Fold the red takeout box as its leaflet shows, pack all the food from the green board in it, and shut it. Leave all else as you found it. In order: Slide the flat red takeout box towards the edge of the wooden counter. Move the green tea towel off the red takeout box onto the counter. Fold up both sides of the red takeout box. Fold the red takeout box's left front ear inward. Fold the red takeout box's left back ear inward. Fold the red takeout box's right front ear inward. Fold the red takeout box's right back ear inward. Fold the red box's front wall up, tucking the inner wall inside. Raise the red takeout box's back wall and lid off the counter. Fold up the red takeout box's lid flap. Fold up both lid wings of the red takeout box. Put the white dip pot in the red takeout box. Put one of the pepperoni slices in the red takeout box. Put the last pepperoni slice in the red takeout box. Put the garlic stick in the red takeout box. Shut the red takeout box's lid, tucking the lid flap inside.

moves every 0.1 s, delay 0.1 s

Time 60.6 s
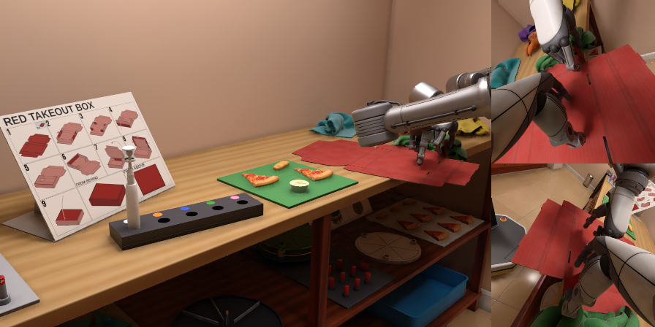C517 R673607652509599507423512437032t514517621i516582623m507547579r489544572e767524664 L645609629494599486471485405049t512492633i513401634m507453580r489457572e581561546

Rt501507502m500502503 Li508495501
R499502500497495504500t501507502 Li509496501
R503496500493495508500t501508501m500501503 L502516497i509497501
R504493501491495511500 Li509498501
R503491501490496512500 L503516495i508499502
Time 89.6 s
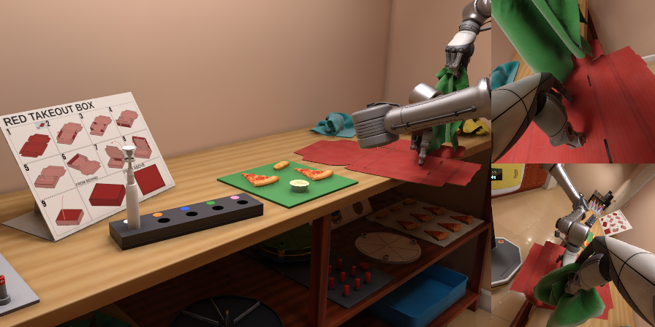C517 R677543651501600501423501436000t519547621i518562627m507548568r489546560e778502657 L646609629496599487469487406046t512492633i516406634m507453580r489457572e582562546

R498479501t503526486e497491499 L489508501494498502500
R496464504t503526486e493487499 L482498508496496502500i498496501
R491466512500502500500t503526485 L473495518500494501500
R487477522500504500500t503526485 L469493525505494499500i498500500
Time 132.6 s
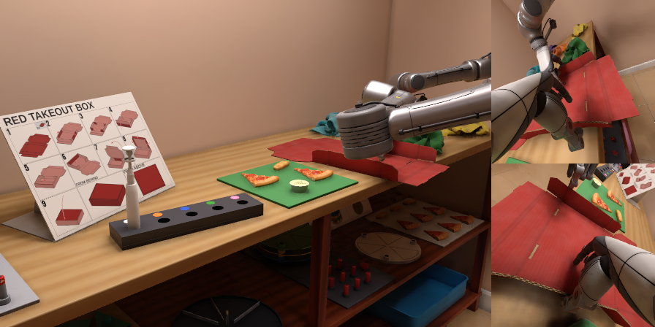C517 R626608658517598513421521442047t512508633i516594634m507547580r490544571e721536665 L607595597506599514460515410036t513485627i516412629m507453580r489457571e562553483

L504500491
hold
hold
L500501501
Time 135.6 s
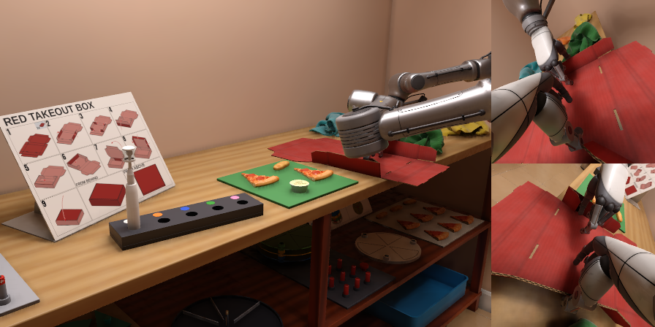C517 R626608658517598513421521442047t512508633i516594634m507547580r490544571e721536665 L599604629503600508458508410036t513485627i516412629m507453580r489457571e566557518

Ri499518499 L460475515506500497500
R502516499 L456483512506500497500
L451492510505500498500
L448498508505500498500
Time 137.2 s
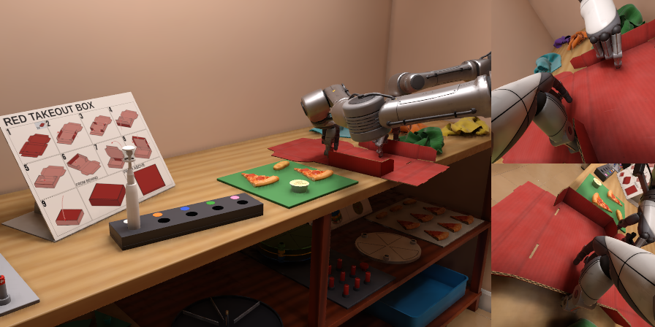C517 R626608658517598513422521442047t512508633i516594634m507547580r490544571e721536665 L578609651513599506459511409038t513487627i516412629m507453580r489457571e575555541

Rt500501500
Ri499518499 L499500500
R502515499 L500500500
Ri499517499 L508501495499500502500
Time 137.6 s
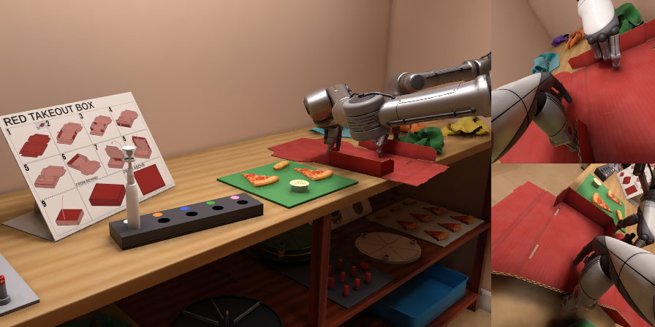C517 R626608658517598513422521442046t512508633i516594634m507547580r490544571e721536665 L578609651513599506459510409036t513485627i516412629m507453580r489457571e575555541

Rt500501499 L520502488497501506500
L522502479498501508500e488496479
L516502471501500507500t500501500
L509502475
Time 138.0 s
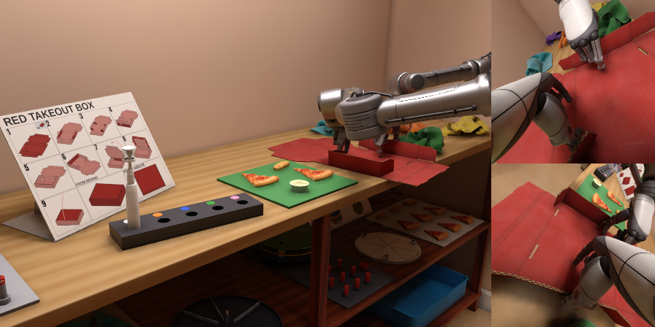C517 R626608658517598513422521442045t512509633i516594635m507547580r490544571e721536665 L586609642503600504458505409036t513485627i516412629m507453580r489457571e570554531

Rt500499500 L503502488
L500501498500500500500
hold
hold
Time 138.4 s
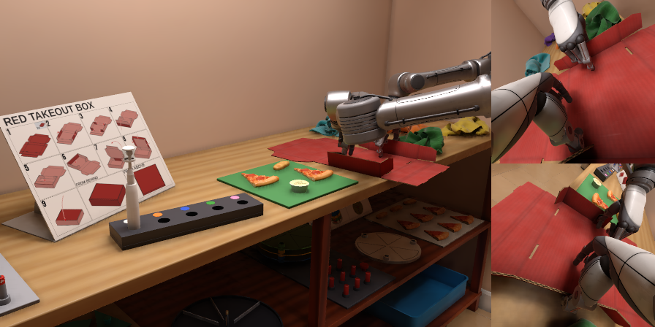C517 R626608658517598513421521442046t512508633i516594635m507547580r490544571e721536665 L587610639502600505458505409037t513486627i516412629m507453580r489457571e569554528

hold
Lt500501499
hold
hold
hold
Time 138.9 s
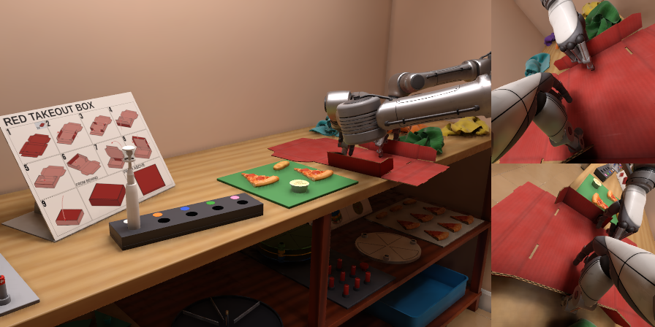C517 R626608658517598513422521442046t512508633i516593635m507547580r490544571e721536665 L587610639502600505458505409037t513486626i516412629m507453580r489457571e569554528

hold
Lt500500501
Ri499518498 Lt500500501
hold
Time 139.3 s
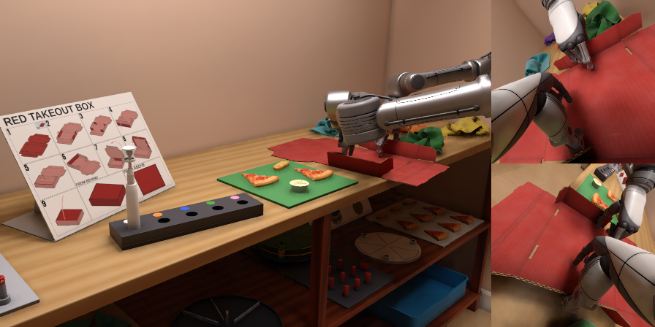C517 R626608658517598513422521442046t512508633i516593635m507547580r490544571e721536665 L587610639502600505458505409037t513486627i516412629m507453580r489457571e569554528

L509497495t499505505i501497504
L524493487499501500500t498508507i500494506
L527484483495502503500
L518474486489504505500t500502502
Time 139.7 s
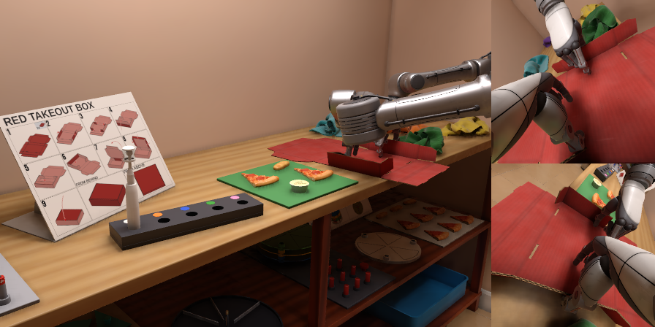C517 R626608658517598513422521442046t512508633i516593635m507547580r490544571e721536665 L594607635501600503457503410047t512493633i516407634m507453580r489457571e567553526

L506473485487506506500t500498499
L496479480488506506500
L485488472489506505500
L477495465490506505500
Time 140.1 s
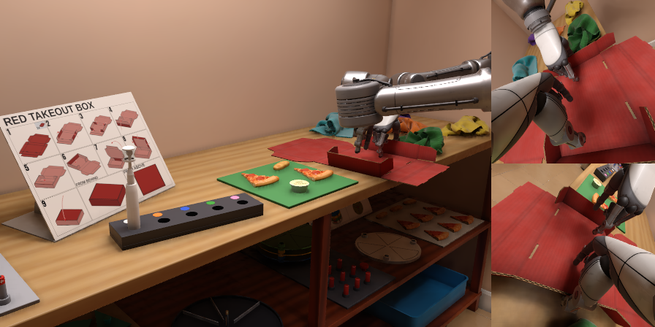C517 R626608658517598513422521442046t512508633i516594635m507547580r490544571e721536665 L595597627491599487451484414046t512491633i516406634m507453580r489457571e565542526

L481508474493505503500
Ri499519497 L494523492e501506501
L505528506
L509522512
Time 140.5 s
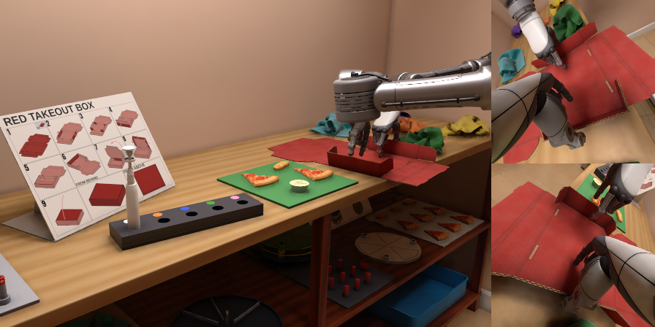C517 R626608658517598513421521442046t512508633i516593634m507547580r490544571e721536665 L590603618487597480447476419046t512492633i516406634m507453580r489457571e565543525

Rt500500501 L508513509
hold
hold
Rt500501500i498518499
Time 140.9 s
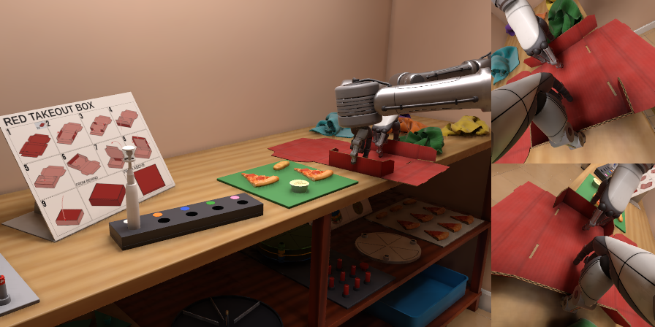C517 R626608658517598513422521442047t512507633i516594634m507547580r490544571e721536665 L593607621487597480447476419046t512492633i516406634m507453580r489457571e566545527

hold
hold
Ri499518498 L499501501t500499501
L498501501
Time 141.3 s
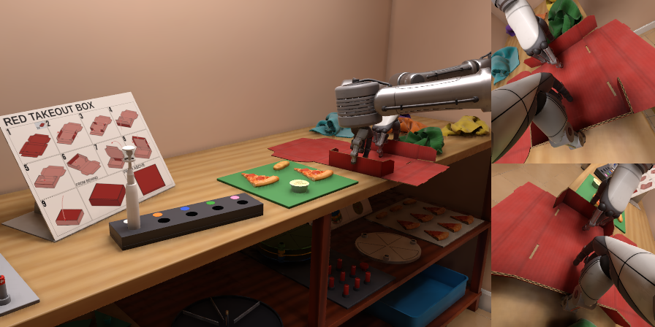C517 R626608658517598513422521442046t512508633i516593635m507547580r490544571e721536665 L592607621487597480447476419046t512492633i516406634m507453580r489457571e566545527

hold
Rt500501499
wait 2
Rt500499500 L500503500t500500499
Ri499519497 L500506500
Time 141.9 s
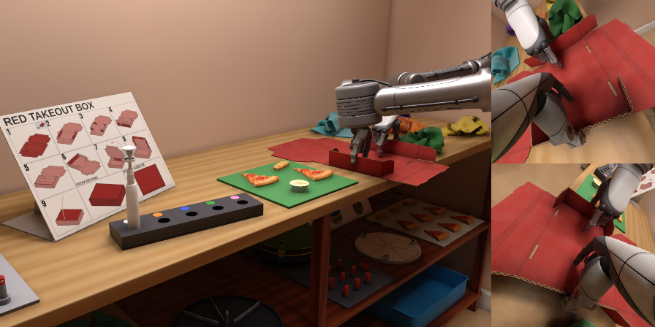C517 R626608658517598513422521442046t512509632i516593635m507547580r490544571e721536665 L592608621487597480447476419046t512492633i516406634m507453580r489457571e566545527

L499508500
L499509500t500499500
Li500499500
Ri500518498
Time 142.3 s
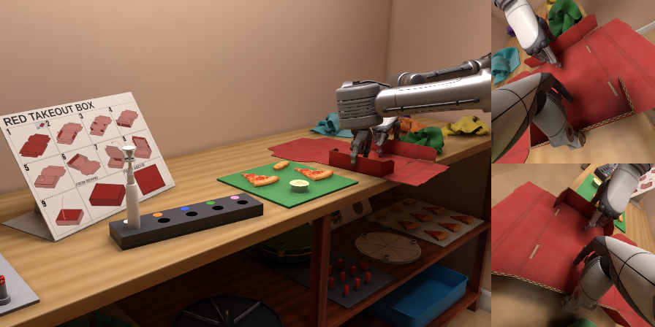C517 R627608658517598513421521442047t512508633i516594634m507547580r490544571e721536665 L593608622488597481447478418046t512493633i516408634m507453580r489457571e566546527

R501517499
Lt501498500i501497501
R503512501 L498508499
R505495505502499495500 L498510499i501496501
R507476509502498496500t501503498i500504498 L498512498
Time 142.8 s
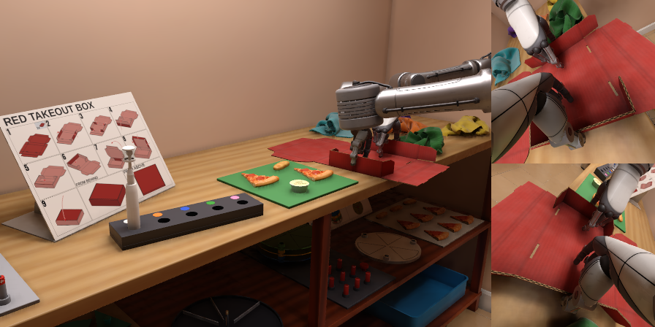C517 R628608659518597513422523441053t512508633i515606633m507547580r490544571e721535665 L593608622488598482447479418045t512493633i517410634m507453580r489457571e566546527

R506461507t501505495i500487498 L499513496t500497500i499494500
R510460500500500500500t501505495i500483497e511477503 L499513495i498493500
R518476492496502505500t500503499i500491500e529487505 L499513496i498492500
R525492486493504510500t500509499i501487499m500500498r500500498 L499514497i498492501
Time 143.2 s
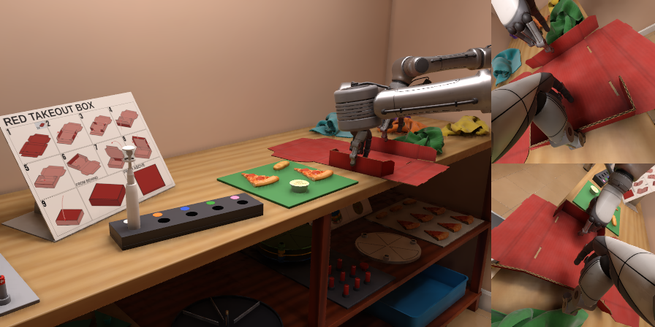C517 R632593659516598512422520441040t513513628i516591631m507547580r490544571e729527667 L592609622489598483446480418044t512492633i517409634m507453580r489457571e566547526

R530500483491505513500t500500499i500497498m499500500r499500500 Li498491501
R531502482491505513500t500504499i501496499m499500500 L499515497
R530503481491504513500t500510498i501491499m500500497r500500498 Li498489500
R530504480490504513500t499498500i500502500m500500501r501500500 Li498488500
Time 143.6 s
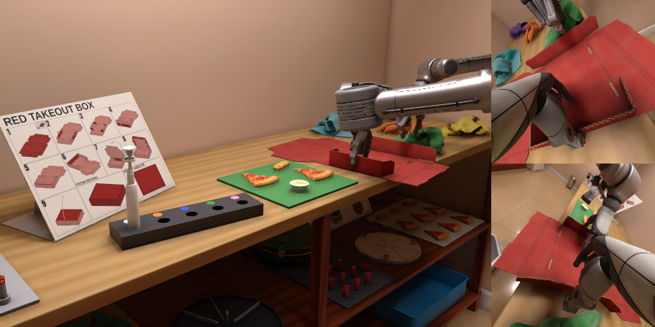C517 R645593651497600500416497446028t514520627i517582630m506547579r489544570e752530667 L593609622489598483446480418044t512493633i517411635m507453580r489457571e566547526

R530504480490505513500t499500500i500499499m501500500r501500500 Li498487500
R526507482491504512500t499492501i500507499m500500502r500500502e544506490 Lt501496501i498486500
R513521488494502507500e521512494 Li498485500
R500533492e499519499 L498515497496499503500i498485499
